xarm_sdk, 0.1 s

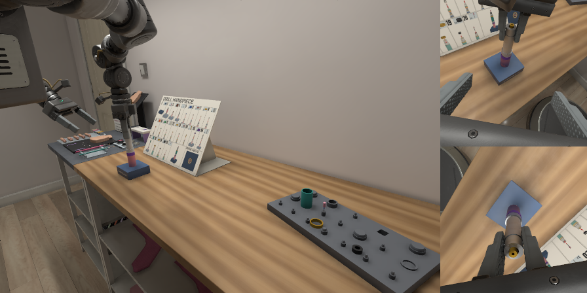R 590 -7 161, 0 0 -100, 96 29 0, 23. L 541 130 211, 13 -72 -68, -98 -18 0, 110. Camera -221 -543 390, 93 21 -31, 20 -98 -5
right.set_servo_cartesian([589.6, -7.2, 161.5, 179.9, 0.1, 107.1])
right.set_gripper_position(176)
left.set_servo_cartesian([541.3, 130.0, 210.8, -179.7, -47.5, -79.9])
left.set_gripper_position(850)

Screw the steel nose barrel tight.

right.set_servo_cartesian([589.8, -7.1, 158.3, 180.0, 0.1, 77.1])
right.set_gripper_position(3)
left.set_servo_cartesian([541.9, 129.7, 210.3, -179.8, -47.4, -79.8])
